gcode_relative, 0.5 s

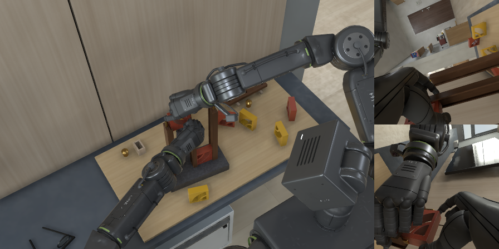R 520 85 324, 57 -7 -82, 10 99 -1, 40, tips 13 5 105, 13 75 105, 5 38 53, -9 36 47, -19 35 43. L 507 65 264, 88 -37 -31, 31 92 -25, 21, tips 13 -16 104, 12 -63 106, 5 -36 62, -9 -34 55, -18 -33 50. Base. Camera -170 422 1304, 53 -27 -80, -52 -85 -5

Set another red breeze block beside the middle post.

T1 G91 G1 X0.0 Y0.0 Z0.0 A0.0 B0.0 C0.0 S51.1
T1 M100 (thumb) 0.1 -8.9 0.0
T1 M100 (index) -0.1 7.6 0.0
T1 M100 (middle) 0.0 0.0 5.2
T1 M100 (ring) 0.1 -1.5 4.9
T1 M100 (little) 0.7 -2.0 4.3
T2 G91 G1 X0.0 Y0.0 Z0.0 A0.0 B0.0 C0.0 S21.1
